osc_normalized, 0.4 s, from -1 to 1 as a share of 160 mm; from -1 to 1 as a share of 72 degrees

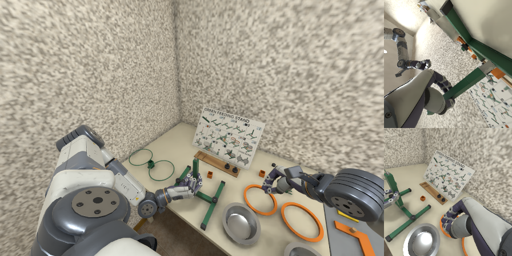R 484 43 1097, -17 30 -94, 87 49 0, 0, tips 16 41 123, 24 50 125, 6 49 124, -10 41 61, -21 40 55. L 412 306 1005, 96 22 15, -22 98 -1, 15, tips 15 -31 124, 24 -60 125, 6 -61 125, -10 -43 56, -22 -42 51. Base. Head 42 34. Camera 116 59 1522, 62 56 -55, 67 -74 0

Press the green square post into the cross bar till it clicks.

[0.000, 0.000, 0.000, 0.000, 0.000, 0.000, 1.00, 0.000, 0.000, 0.000, 0.000, 0.000, 0.000, 0.000, 0.000, 0.000, 0.000, 0.000, 0.000, 0.000, 0.000, 0.000, 0.000, 0.001, -0.076, 0.000, 0.000, 0.000, 0.99, 0.032, -0.166, -0.109, -0.015, 0.095, -0.050, -0.003, 0.081, -0.052, 0.001, 0.002, 0.008, 0.000, 0.000, 0.000, 0.000, 0.000, 0.000, 0.000, 0.000]
